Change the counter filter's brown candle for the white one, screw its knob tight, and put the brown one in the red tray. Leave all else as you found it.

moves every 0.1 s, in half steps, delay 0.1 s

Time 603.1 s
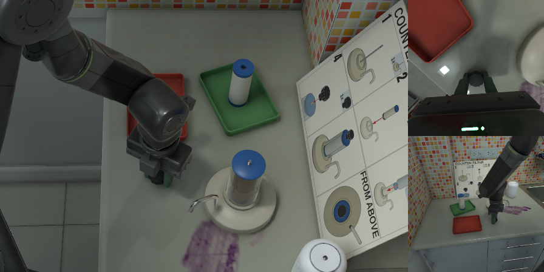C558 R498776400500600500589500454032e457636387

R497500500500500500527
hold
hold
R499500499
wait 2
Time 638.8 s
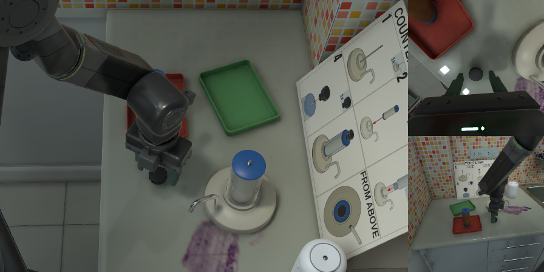C558 R498773400500600500589500454059e453633384

R499522499
hold
R499498499
R499498499500500500460
R499498499500500500460
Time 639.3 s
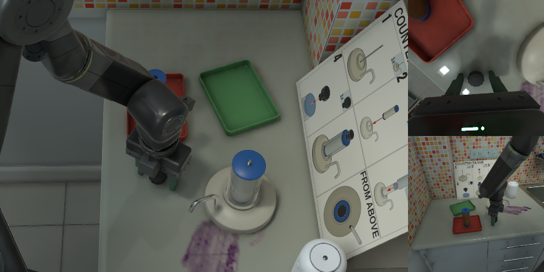C558 R498777400500600500589500454059e457636387

R499498499500500500460
hold
R499498499500500500460
R499498499500500500490
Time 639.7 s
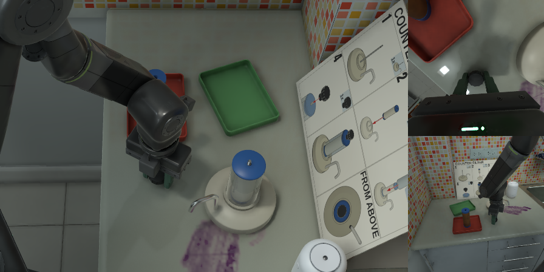C558 R498776400500600500589500454032e457636387

R500500500500500500490
R499500501500500500490
hold
R499498499
hold
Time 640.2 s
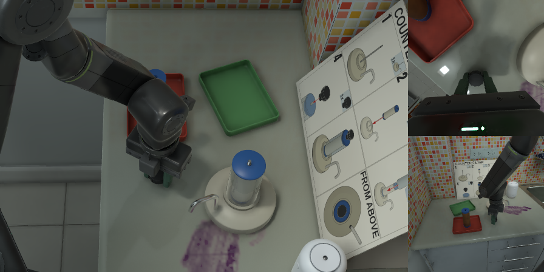C558 R498776400499600500589500454032e457636387

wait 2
R499472499
R499442499
R502416496
R512402495
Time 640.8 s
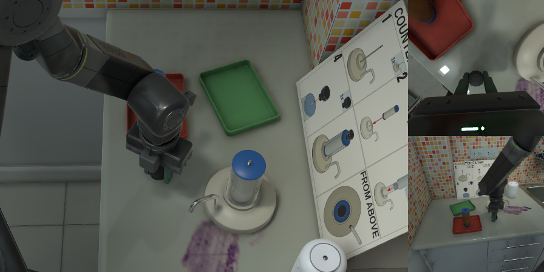C558 R498770400500600500589500454032e453633383

R527400492
R543406488500500500500
R560420484
R575432479
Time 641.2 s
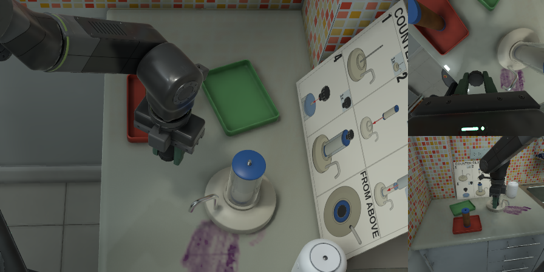C558 R504749399500600500589500454032e443626372

R585442475
R589450474
R591460476
R586470477
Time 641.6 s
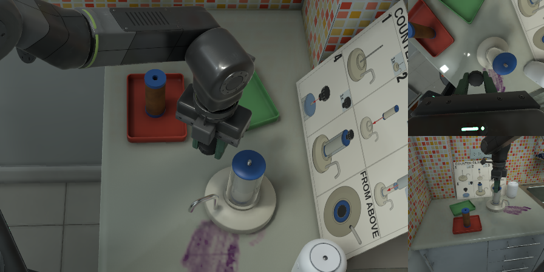C558 R522736394499600500589501454032e448627369

R563492481
R538510488
R514512495
hold
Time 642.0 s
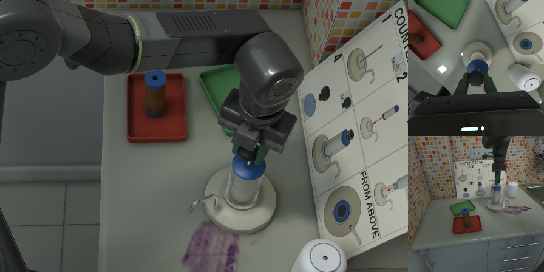C558 R536733389499600500589501454032e457631370

R497498500
hold
R500500500
R499508499
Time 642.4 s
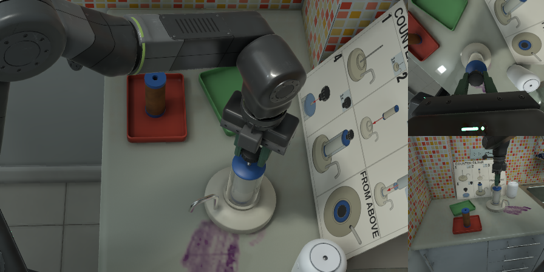C558 R537734389500600500589500454032e458631370

R497514500
R497518500
R497516500
R499508499
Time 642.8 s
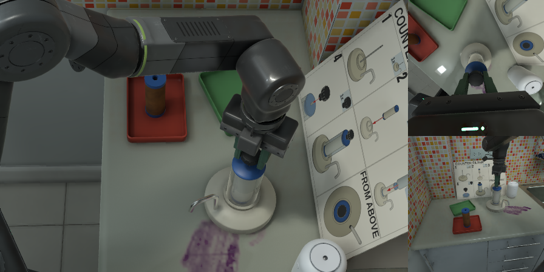C558 R537737389500600500589500454032e459632371

hold
hold
R499502499500544500500
R499502499500588500500
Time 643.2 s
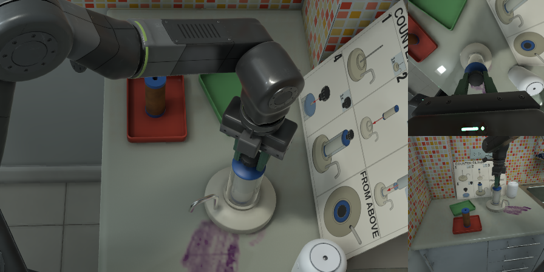C558 R537738389500600500586500450032e459632371

R497502500500604500500
R497502500500606500500
R497502500500606500500
R499502499500606500500
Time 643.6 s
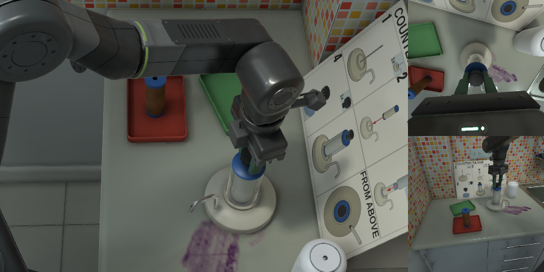C558 R537738390500600500526500404032e460632371

R499502499500606500500
R499502499500606500500
R499502499500604500500
R499502499500604500500
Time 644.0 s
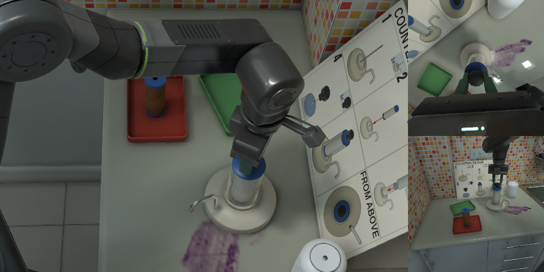C558 R537738390500600500449500414032e460632371

R499502499500606500500
R499502499500606500500
R499502499500606500500
R499502499500606500500
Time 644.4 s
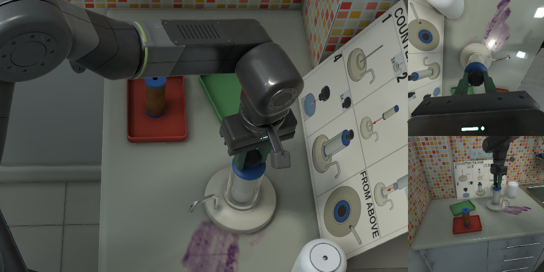C558 R537738390500600501403500476032e459632371

R499502499499606501500
R499502499499606501500
R499502499500604500500
R499502499500598500500
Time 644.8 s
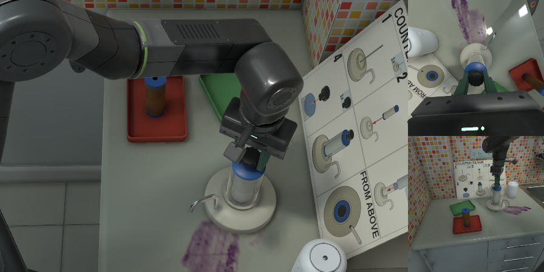C558 R537738390500600500415500552032e459632371

R499502499500562500500
R499502499500522500500
hold
hold
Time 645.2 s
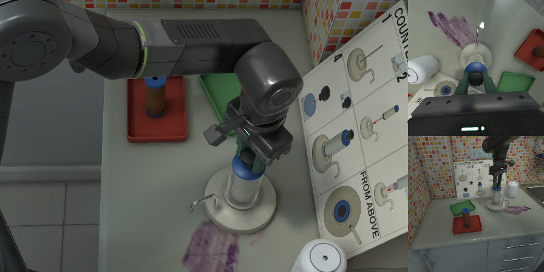C558 R537738390500600500439500580032e459632371

R499502499500500500514
hold
hold
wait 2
R497498500
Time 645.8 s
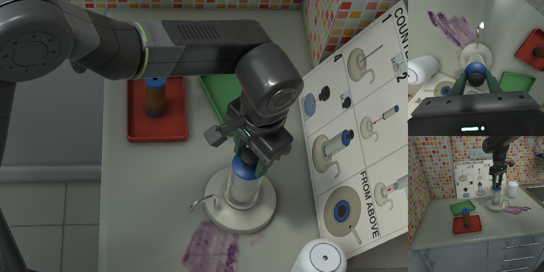C558 R537738389500600500440500580046e460632371

R497496500500476500500
R497496500500432500500
R497496500500400500500
R497498500500392500500
